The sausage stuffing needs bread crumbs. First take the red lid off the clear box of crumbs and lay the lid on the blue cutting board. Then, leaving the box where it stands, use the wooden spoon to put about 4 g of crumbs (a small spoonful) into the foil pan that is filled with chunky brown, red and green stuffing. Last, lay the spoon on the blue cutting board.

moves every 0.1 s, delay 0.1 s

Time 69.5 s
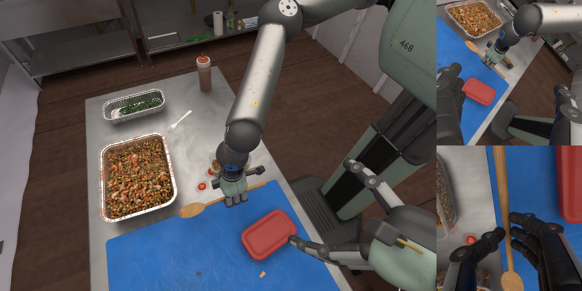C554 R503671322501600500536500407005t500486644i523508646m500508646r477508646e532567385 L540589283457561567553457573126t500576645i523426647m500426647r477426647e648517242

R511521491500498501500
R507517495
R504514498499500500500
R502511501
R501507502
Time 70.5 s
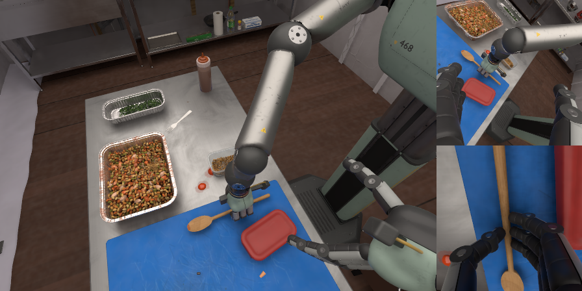C554 R507683318500600500538499407005t500486644i523508646m500508646r477508646e538577378 L539589283457561567553457573126t500576645i523426647m500426647r477426647e648517242

hold
hold
hold
hold
R501499503
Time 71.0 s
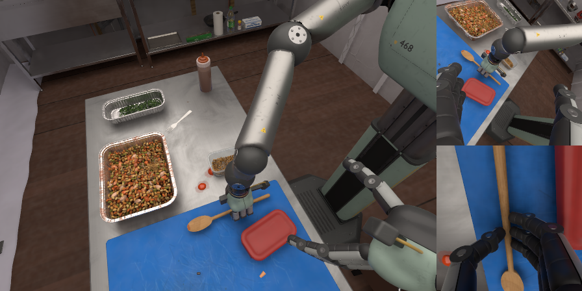C554 R507683318500600500538499407005t500486644i523508646m500508646r477508646e538577378 L539589283457561567553457573126t500576645i523426647m500426647r477426647e648517242

hold
hold
hold
R501500502
R501501502
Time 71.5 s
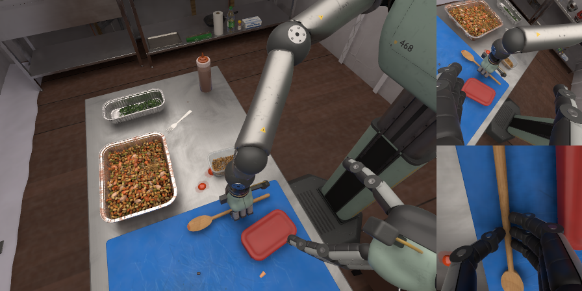C554 R507684318500600500538499407005t500486644i523508646m500508646r477508646e538577378 L539589283457561567553457573126t500576645i523426647m500426647r477426647e648517242

hold
hold
hold
Rt500507497i500497499m500495498r500496499
Rt500499500i500499500m500499500r500499500
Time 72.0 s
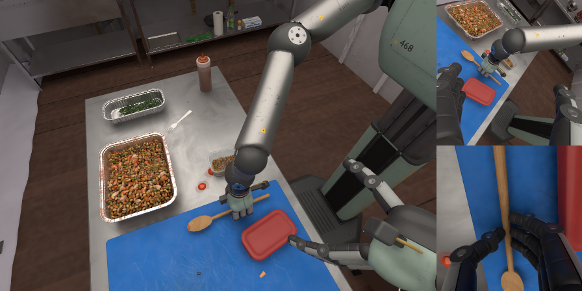C554 R507684318500600500538499407005t500486644i523508646m500508646r477508646e538577378 L539589283457561567553457573126t500576645i523426647m500426647r477426647e648517242

Ri500501500m500501500r500501500
hold
R501500502t500500499i500501500m500501500r500501500
Rt500499500i500502500m500502500r500502500
Rt500495500i500506500m500506500r500506500
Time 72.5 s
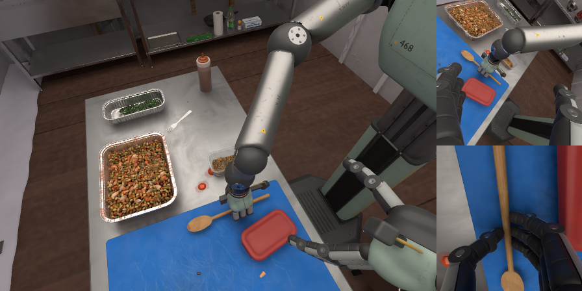C554 R507684318500600500538499407008t500484644i523510646m500510647r477509646e538577378 L539589283457561567553457573126t500576645i523426647m500426647r477426647e648517242

Rt500490501i500512500m500512500r500512500
Rt500487500i500514500m500514500r500514500
Rt500488500i500513500m500513500r500513500
Rt500493500
Rt500497500r500505500
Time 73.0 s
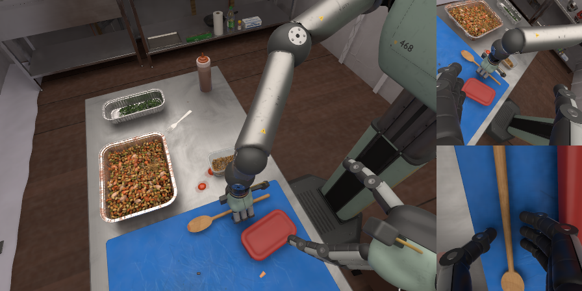C554 R507684318500600500538499407036t500471645i523525646m500525647r477524646e538577378 L539589283457561567553457573126t500576645i523426647m500426647r477426647e648517242

Rt500501500
Rt500501500m500501500
hold
hold
hold
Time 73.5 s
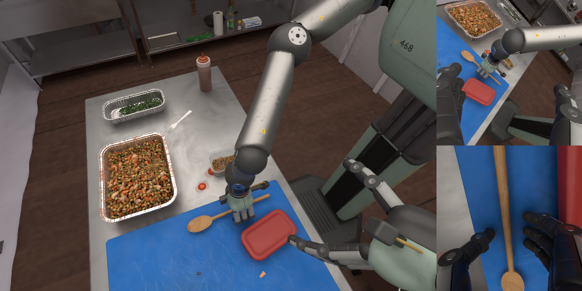C554 R507684318500600500538499407039t500470645i523527646m500528647r477528646e538577378 L539589283457561567553457573126t500576645i523426647m500426647r477426647e648517242

hold
hold
hold
hold
hold
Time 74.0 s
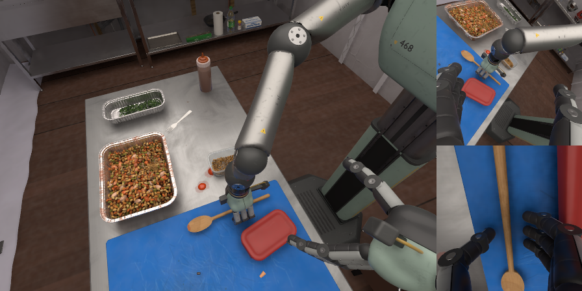C554 R507684318500600500538499407039t500470645i523527646m500528647r477528646e538577378 L539589283457561567553457573126t500576645i523426647m500426647r477426647e648517242

R501497502
R501495502
R501489502
R501482502
R501475504499500501500
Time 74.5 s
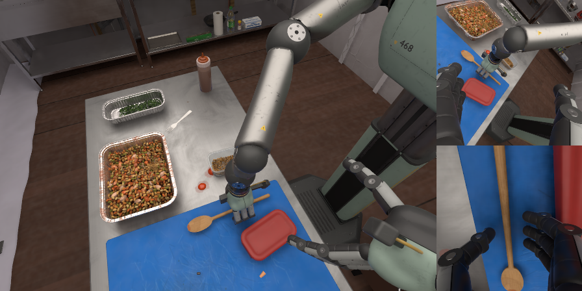C554 R507681318500600499538499407039t500470645i523527646m500528647r477528646e538576378 L539589283457561567553457573126t500576645i523426647m500426647r477426647e648517242

R503471507497500502500e484476519
R504470512494500504500e478476535
R506468518490500506500e473481552
R508467521487500508500e475487562
R508466522485500509500
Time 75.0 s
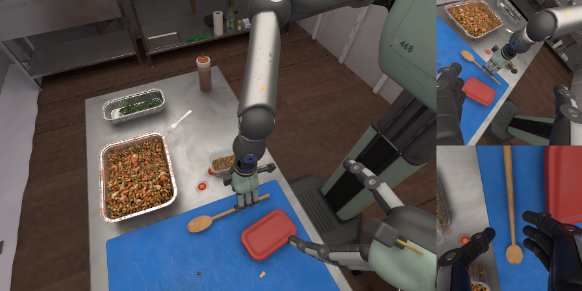C554 R508666323492599488538492408039t500470645i523527646m500528647r477528646e527565395 L539589283457561567553457573126t500576645i523426647m500426647r477426647e648517242

R509467522485500509500
R509467522485500509500
R509468520485500509500
R509470521486500509500
R507474518488500508500
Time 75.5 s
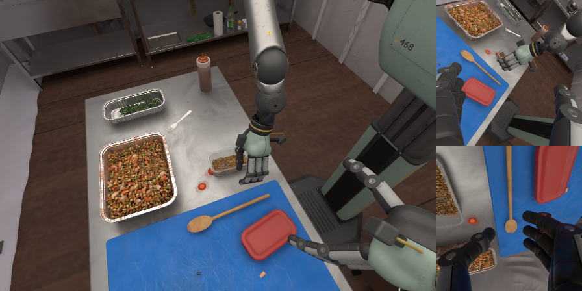C554 R512648334474589462541475412039t500470645i523527646m500528647r477528646e521559428 L540589283457561567553457573126t500576645i523426647m500426647r477426647e648517242

R505482513491500505500e502497528
R503489508495500503500
R501496504498500501500
hold
hold
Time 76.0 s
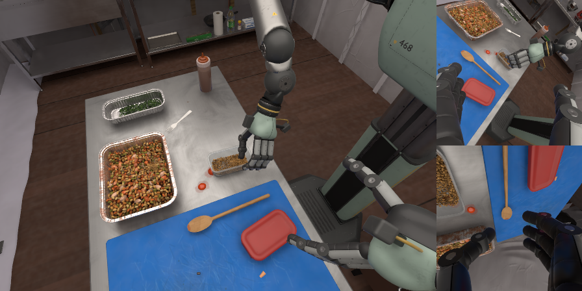C554 R514641338467582452543468416039t500470645i523527646m500528647r477528646e522557442 L539589283457561567553457573126t500576645i523426647m500426647r477426647e648517242

hold
hold
hold
hold
hold
